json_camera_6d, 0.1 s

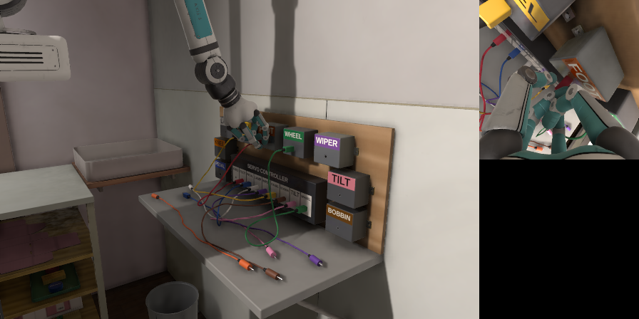R 55 -56 1016, 52 70 48, 51 20 -84, 22, tips 0 -20 145, -20 6 98, 7 17 148, -12 15 148, 10 3 129. Base. Camera 415, -2 -97 -24
{"arm": {"position": [0.055, -0.056, 1.016], "rotation": [0.686, -0.681, 0.256, 0.510, 0.200, -0.837], "gripper": 0.022, "thumb": [0.000, -0.020, 0.145], "index": [-0.020, 0.006, 0.098], "middle": [0.007, 0.017, 0.148], "ring": [-0.012, 0.015, 0.148], "little": [0.010, 0.003, 0.129]}, "base": [0.000, 0.000, 0.000]}

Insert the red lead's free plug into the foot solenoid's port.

{"arm": {"position": [0.055, -0.056, 1.016], "rotation": [0.686, -0.681, 0.258, 0.512, 0.200, -0.835], "gripper": 0.018, "thumb": [0.000, -0.020, 0.145], "index": [-0.020, 0.006, 0.099], "middle": [-0.004, 0.012, 0.143], "ring": [-0.005, 0.015, 0.144], "little": [0.009, 0.003, 0.129]}, "base": [0.000, 0.000, 0.000]}
